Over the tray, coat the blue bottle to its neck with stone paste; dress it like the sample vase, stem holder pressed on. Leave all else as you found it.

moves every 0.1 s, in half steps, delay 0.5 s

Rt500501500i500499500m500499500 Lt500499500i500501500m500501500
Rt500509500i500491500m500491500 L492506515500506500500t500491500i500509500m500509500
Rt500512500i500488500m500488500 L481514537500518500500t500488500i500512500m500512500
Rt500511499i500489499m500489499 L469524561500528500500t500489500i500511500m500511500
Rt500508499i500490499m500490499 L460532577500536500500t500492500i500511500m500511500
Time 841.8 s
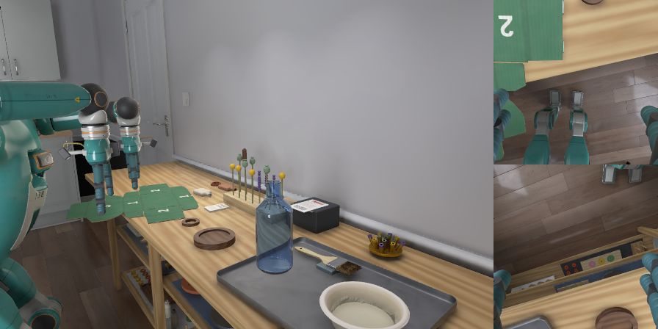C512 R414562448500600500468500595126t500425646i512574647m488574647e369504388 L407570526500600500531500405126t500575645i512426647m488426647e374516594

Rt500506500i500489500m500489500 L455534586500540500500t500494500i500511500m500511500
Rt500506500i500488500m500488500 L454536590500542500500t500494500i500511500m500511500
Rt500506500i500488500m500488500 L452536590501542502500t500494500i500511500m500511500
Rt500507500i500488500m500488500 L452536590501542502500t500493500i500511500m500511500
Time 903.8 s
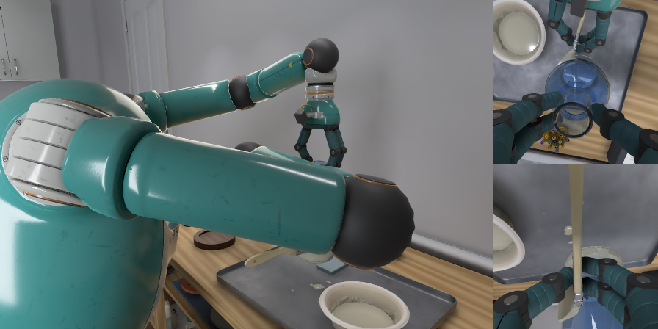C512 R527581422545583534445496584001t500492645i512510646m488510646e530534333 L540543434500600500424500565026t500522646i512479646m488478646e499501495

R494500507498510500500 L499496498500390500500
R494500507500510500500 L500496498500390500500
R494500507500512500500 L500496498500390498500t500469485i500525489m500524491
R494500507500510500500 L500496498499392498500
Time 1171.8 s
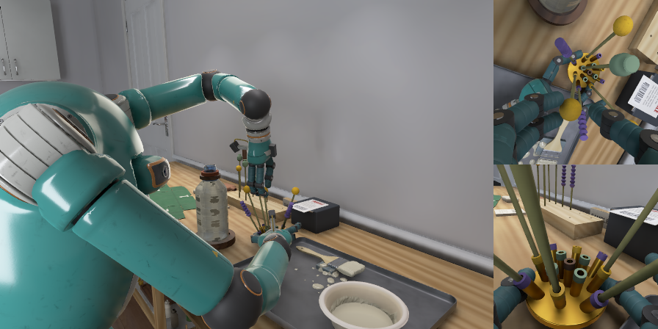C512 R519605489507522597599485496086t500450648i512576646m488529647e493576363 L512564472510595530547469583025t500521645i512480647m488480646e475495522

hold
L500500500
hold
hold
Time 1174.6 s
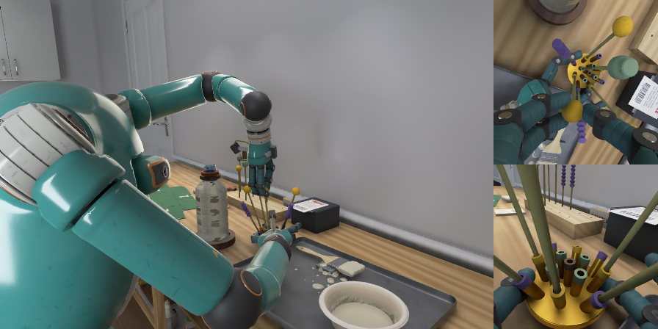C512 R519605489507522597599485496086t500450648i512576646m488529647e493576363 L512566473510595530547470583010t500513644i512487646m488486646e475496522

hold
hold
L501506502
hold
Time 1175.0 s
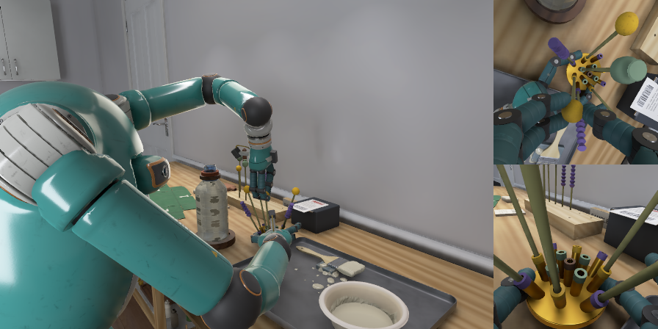C512 R519605489507522597599486496086t500450648i512576646m488529647e493576364 L513569474510595529547470583010t500513644i512487646m488486646e475498523

hold
L499508504
L499510504
hold
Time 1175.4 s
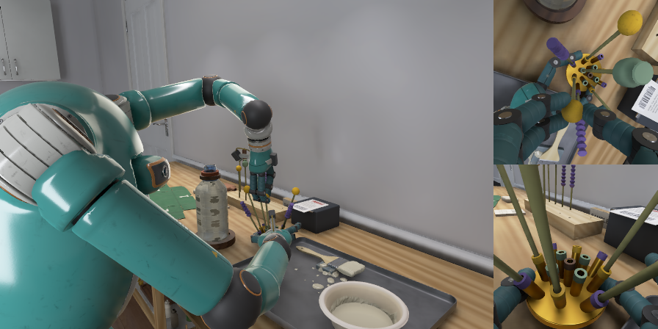C512 R519605489507522597599486496086t500450648i512576646m488529647e493576364 L513570475510595529547470583010t500513644i512487646m488486646e475499524

L501510506
hold
hold
hold
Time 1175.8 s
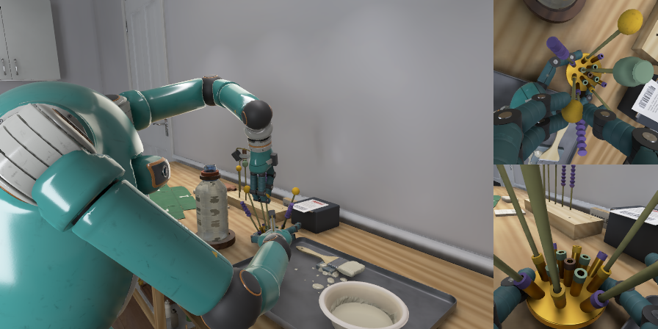C512 R519605489507522597599485496086t500450648i512576646m488529647e493576364 L513571475510595529547470583010t500513644i512487646m488486646e475499524

hold
hold
hold
hold
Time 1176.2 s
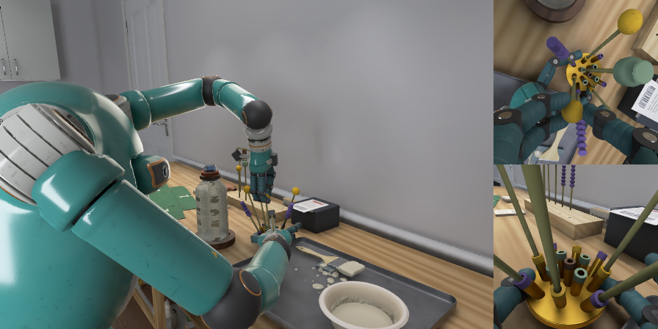C512 R519605489507522597599486496086t500450648i512576646m488529648e493576364 L513571475510595529547470583010t500513644i512487646m488486645e475499524

hold
L502500500500500500500
hold
hold
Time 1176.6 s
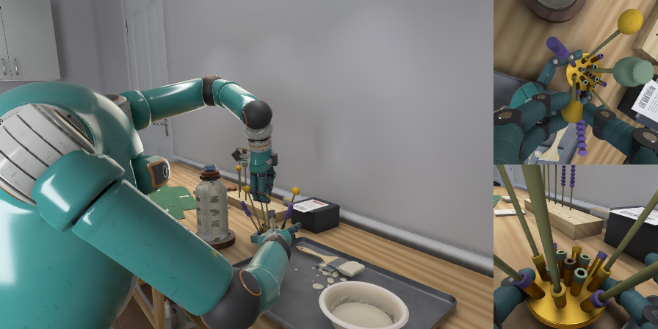C512 R519605489507522597599486496086t500450648i512576646m488529648e493576364 L513571475510595529547470583010t500513644i512487646m488486645e475499524

L500502502
L500500500
hold
hold
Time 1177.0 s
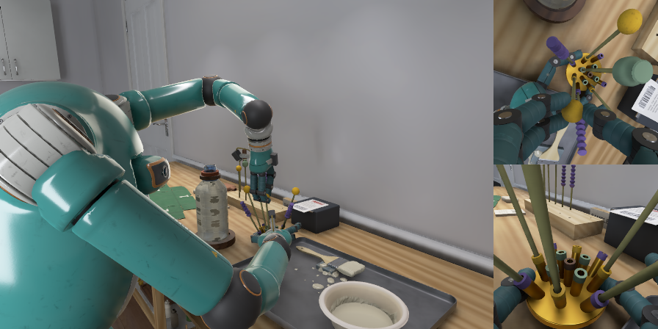C512 R519605489507522597599486496086t500450648i512576646m488529647e493576364 L513570475510595529547470583010t500513644i512487646m488486646e475499524

hold
hold
Lt500486494i500512495m500511496
Lt500499500i500501500m500501500
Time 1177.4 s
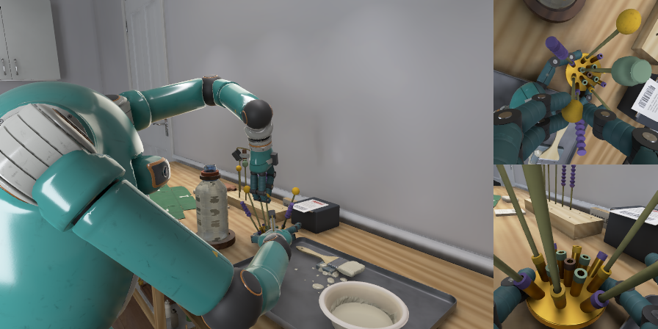C512 R519605489507522597599485496086t500450648i512576646m488529647e493576363 L513570475510595529547470583010t500513644i512487646m488486646e475499524

Lt500501500i500499500m500499500
Lt500502500i500498500m500498500
Lt500503500i500497500m500497500
Lt500506500i500493500m500493500
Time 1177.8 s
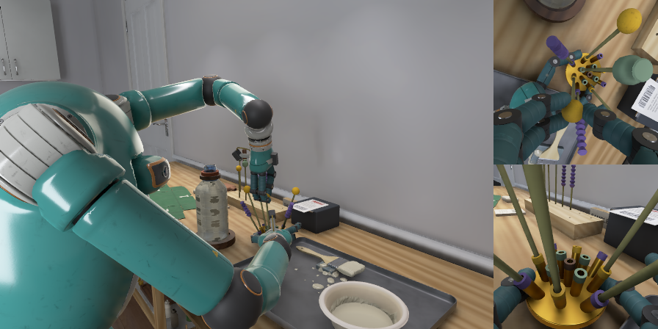C512 R519605489507522597599485496086t500450648i512576646m488529647e493576363 L513570475510595529547470583010t500513644i512487646m488486646e475499524

Lt500507500i500492500m500492500
Li500494500m500495500
hold
hold
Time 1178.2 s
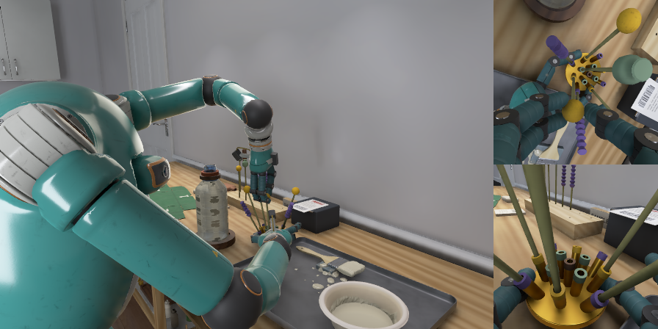C512 R519605489507522597599485496086t500450648i512576646m488529647e493576363 L513570475510595529547470583015t500516645i512485646m488484646e475499524

L499490498
L494470492
L492448492500498502500
L490430500498496501500
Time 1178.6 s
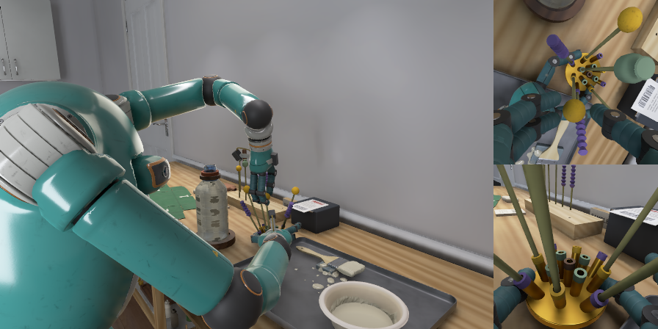C512 R519605489507522597599485496086t500450648i512576646m488529647e493576363 L513570475510595529547470583029t500523645i512477646m488477646e475499524

L486426524496492501500
L484442558492488500500
L483466589489484502500
L486488606487482501500
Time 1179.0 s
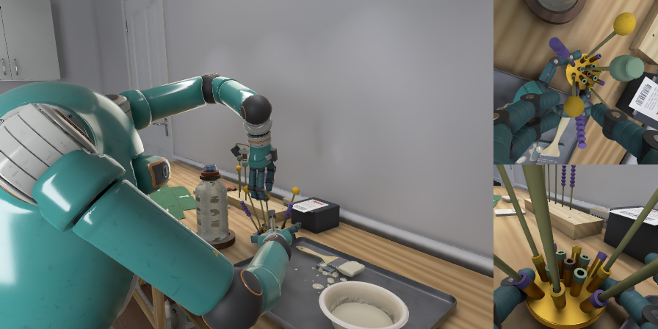C512 R519605489507522597599485496086t500450648i512576646m488529647e493576363 L512566474510595529547470583030t500524645i512477647m488477646e475497523

L489502608489482502500
L489506610489484502500e416502550
L489506610489484502500
L489506610488482499500
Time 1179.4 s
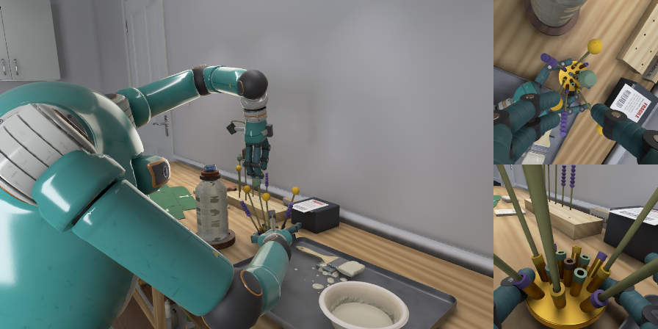C512 R519605489507522597599485496086t500450648i512576646m488529647e493576363 L509552482507596526541474587030t500524645i512477647m488477646e468491529

L489506610488482499500
L489506610489482502500
L489506610489484502500
L489506610490484500500
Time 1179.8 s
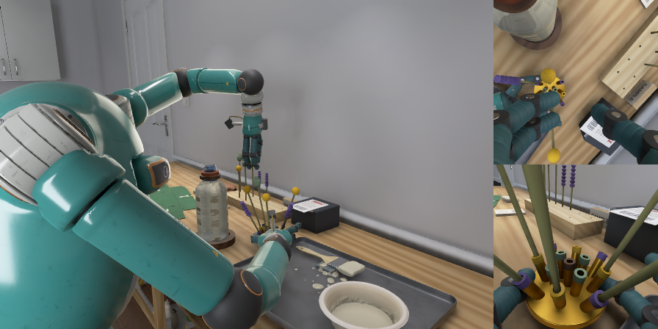C512 R519605489507522597599485496086t500450648i512576646m488529647e493576363 L507552505503598518529482594030t500524645i512477647m488477646e449492542

L489506610490482500500
L489506610489482502500
L489506608489484502500
L488504606490484500500
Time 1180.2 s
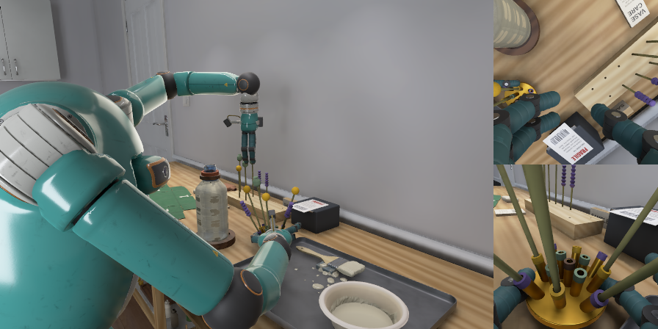C512 R519605489507522597599485496086t500450648i512576646m488529647e493576363 L504554529501600509516491598030t500524645i512477647m488477646e434493549

L489508592492486500500
L493512566494488501500e511504496
L497512538
L500504516
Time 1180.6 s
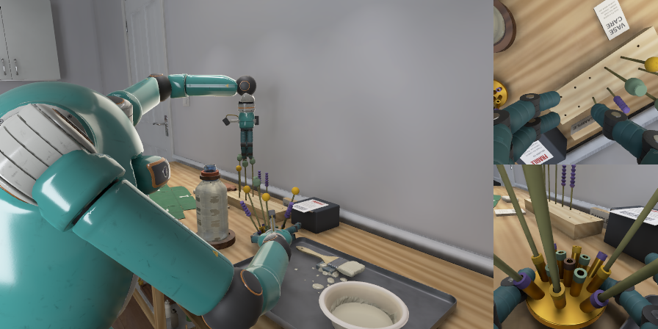C512 R519605489507522597599485496086t500450648i512576646m488529647e493576363 L501555553500600500504500600030t500524645i512477647m488477646e426495551

L501504502500500500500
hold
L500500500
hold
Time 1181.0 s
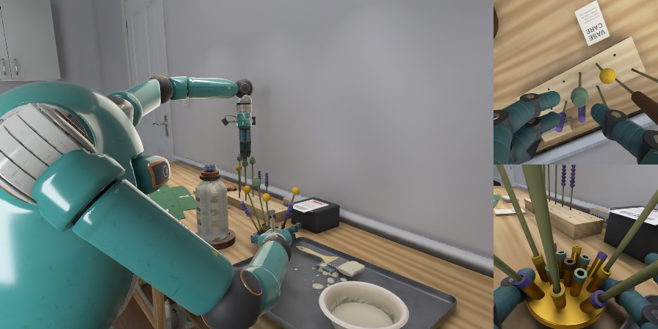C512 R519605489507522597599485496086t500450648i512576646m488529647e493576363 L499557570500600494494506600030t500524645i512477647m488477646e427497551

hold
L501512496498500500500
L499528494496498501500
L499538494
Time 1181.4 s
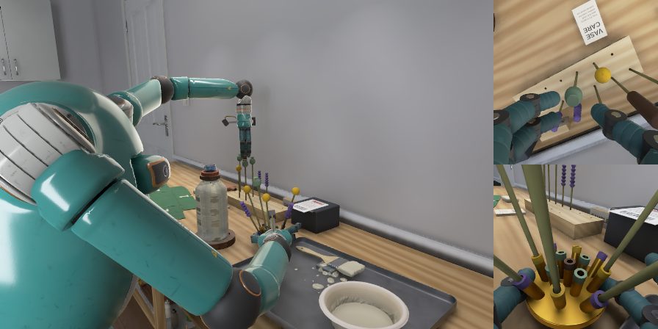C512 R519605489507522597599485496086t500450648i512576646m488529647e493576363 L499558571500600493494507600030t500524645i512477647m488477646e428497551

L500536498498500500500
L500524500
hold
L500502500
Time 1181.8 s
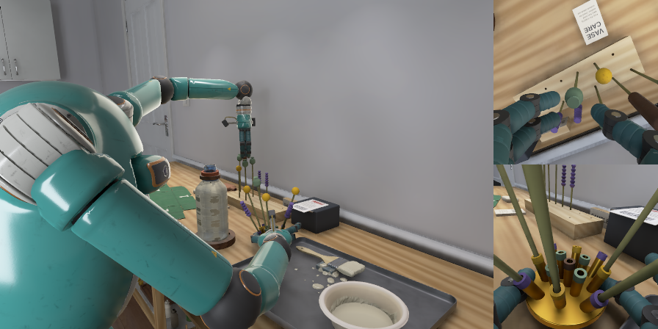C512 R519605489507522597599485496086t500450648i512576646m488529647e493576363 L499559570500600493494507600030t500524645i512477647m488477646e428497551

hold
Lt500499500i500501500m500501500
Lt500496500i500505500m500504500
L500502502
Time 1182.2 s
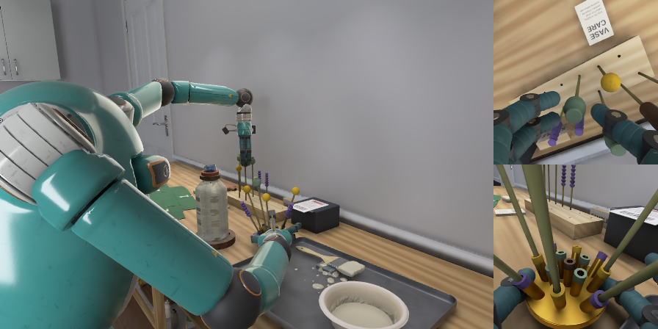C512 R519605489507522597599485496086t500450648i512576646m488529647e493576363 L499565570500600491493509599030t500524645i512477647m488477646e428499551

Lt500496500i500505500m500504500
Lt500496500i500505500m500504500
Lt500496500i500505500m500504500
Lt500496500i500505500m500504500
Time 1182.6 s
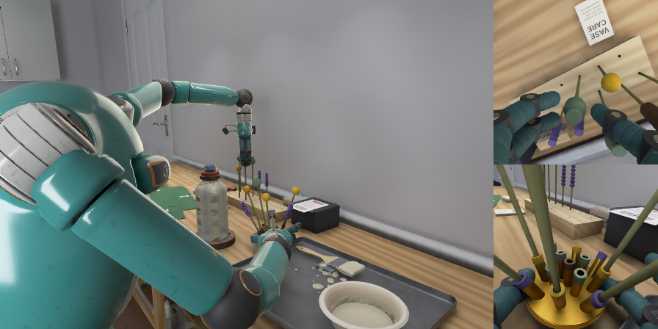C512 R519605489507522597599485496086t500450648i512576646m488529647e493576363 L499565570500600491493509599029t500523645i512477646m488477646e428499551

Lt500496500i500505500m500504500
Lt500501500i500500499m500504500
Lt500493497i500506497m500504498
Lt500482492i500514494m500512495
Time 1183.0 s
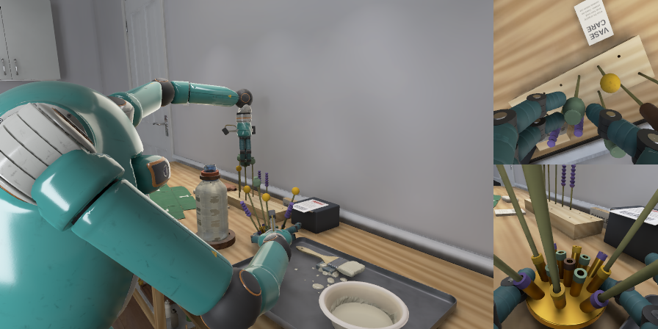C512 R519605489507522597599485496086t500450648i512576646m488529647e493576363 L499566570500600491493509599018t500518645i512483647m488482646e428499551

Lt500476488i500518492m500515493
Lt500482491i500515494m500512495
hold
Lt500483492i500516494
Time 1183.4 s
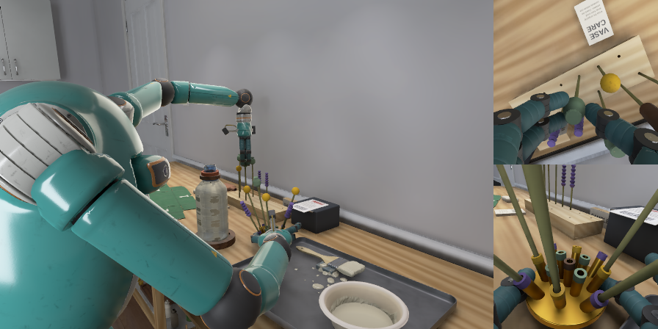C512 R519605489507522597599485496086t500450648i512576646m488529647e493576363 L499566570500600491493509599015t500517646i512485647m488485647e428499551

L500480500
L500454500
L505432487500500502500
L512428468
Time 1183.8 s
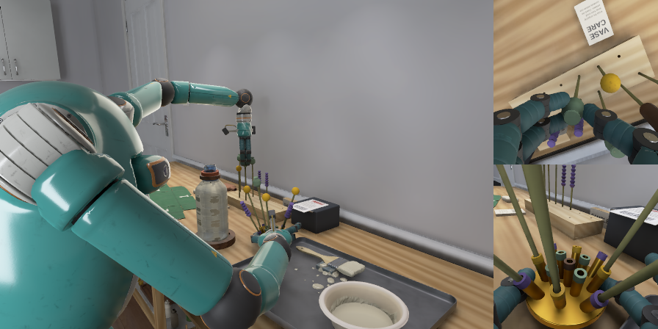C512 R519605489507522597599485496086t500450648i512576646m488529647e493576363 L499566570500600491493509599011t500514644i512486646m488486646e428499551

L524448440499500504500
L536478418497500505500
L543496403497500505500
L544500401497500505500e542494487
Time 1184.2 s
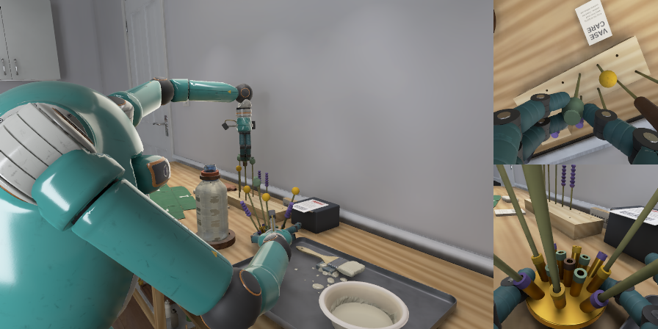C512 R519605489507522597599485496086t500450648i512576646m488529647e493576363 L499559570500600491493509599011t500514644i512486646m488486646e428498551

L544500401497500505500
L543500403499500506500
L544502401497502505500
L544500401497502505500
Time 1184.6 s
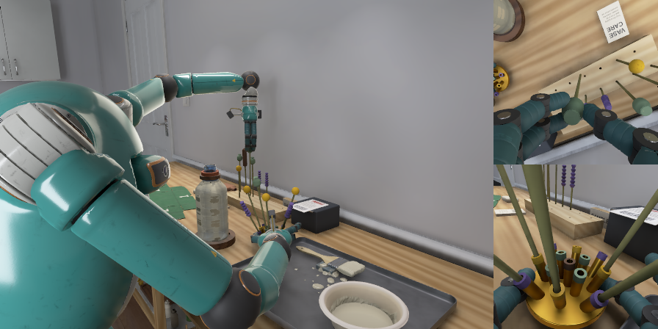C512 R519605489507522597599485496086t500450648i512576646m488529647e493576363 L505550556497599490493510599011t500514644i512486646m488486646e432496550

L542500401497500505500
L541500403497500505500
L541500405497500505500e560496461
L540502409497500505500
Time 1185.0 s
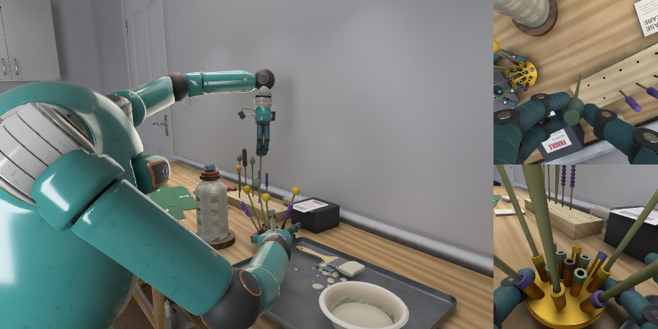C512 R519605489507522597599485496086t500450648i512576646m488529647e493576363 L514550534493599489493511599011t500514644i512486646m488486646e442495546

L531510429
L516522457
L505522481
L499512496
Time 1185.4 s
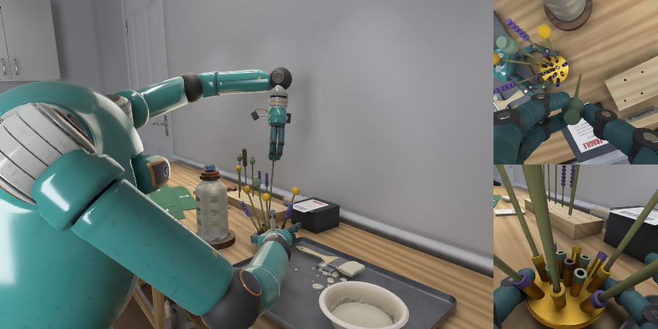C512 R519605489507522597599485496086t500450648i512576646m488529647e493576363 L523550513489598487493513599011t500514644i512486646m488486646e455496540

hold
hold
hold
hold
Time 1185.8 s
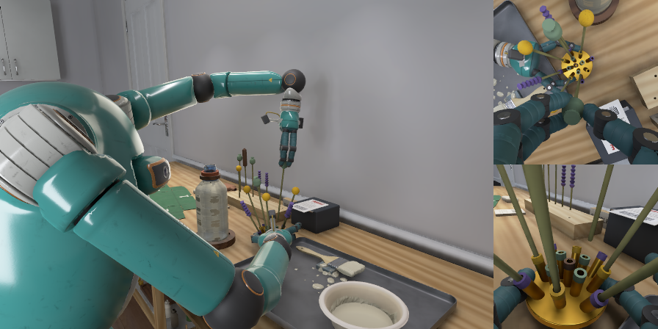C512 R519605489507522597599485496086t500449648i512576646m488529647e494576363 L529553499487598486493513599011t500514644i512486646m488486646e465496533

hold
hold
L500506502497500503500
L499512504493500504500
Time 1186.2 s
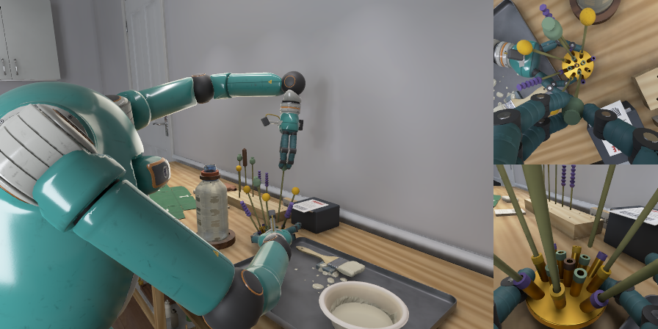C512 R519605489507522597599485496086t500449648i512576646m488529647e494576363 L528554499487598485493514599011t500514644i512486646m488486646e465497533

hold
hold
L500500500
hold
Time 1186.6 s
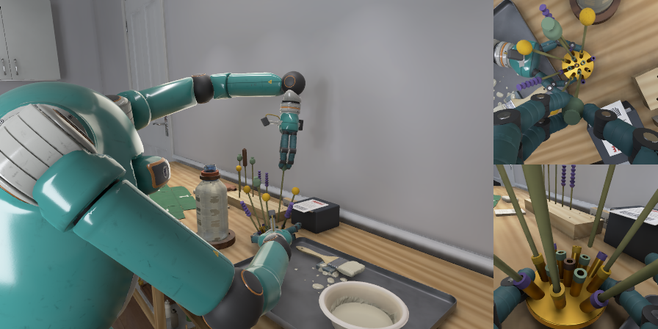C512 R519605489507522597599485496086t500449648i512576646m488529647e494576363 L528554499487598485493514599011t500514644i512486646m488486646e465497533

hold
L502502500
L502504499
L500510498
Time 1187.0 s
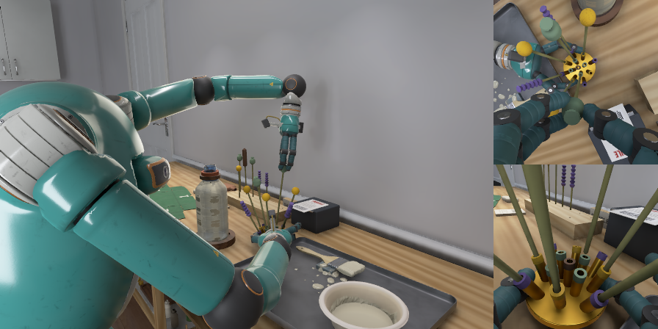C512 R519605489507522597599485496086t500449648i512576646m488529647e494576363 L528555500485597482492517598011t500514644i512486646m488486646e465498533

L499514498
L496520499
L496526499t500482492i500517493m500514494
L496532499t500480490i500519492m500516493
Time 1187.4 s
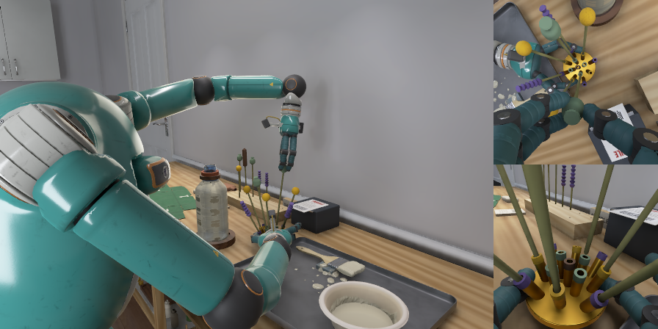C512 R519605489507522597599485496086t500449648i512576646m488529647e494576363 L528556500485597482492517598011t500514644i512486646m488486646e465498533

L494536499t500477488i500521490m500518492
L496530499t500476487i500521490m500519491
L498518500t500481490i500517492m500516493
L500500498t500488494i500511496m500509497
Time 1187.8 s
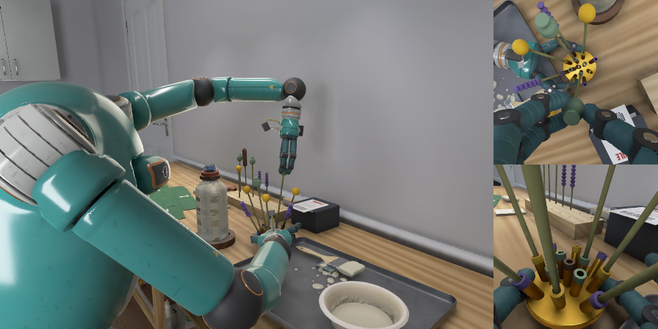C512 R519605489507522597599485496086t500449648i512576646m488528647e494576363 L528558499485597482492517598011t500514644i512486646m488486645e465499534

Lt500487493i500512495
Li500513495m500511496
Lt500485492i500514494m500512494
Lt500486492i500513494m500512494
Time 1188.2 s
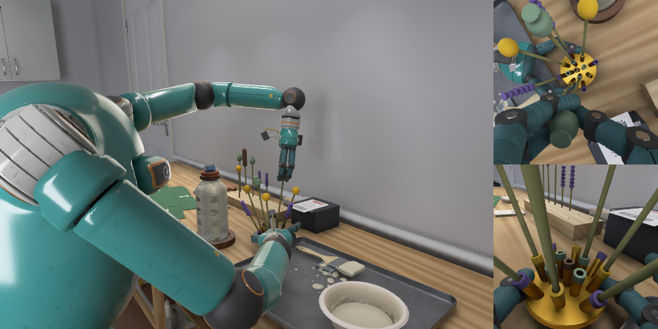C512 R520605489507522597599485496086t500449648i512576646m488528647e494576363 L527565499485597482492517598000t500502639i512496642m488497641e465502534

Lt500493496i500506497m500506497
Lt500500499i500500499m500499500
Lt500502500i500498500m500498500
Lt500502500i500497500m500497500
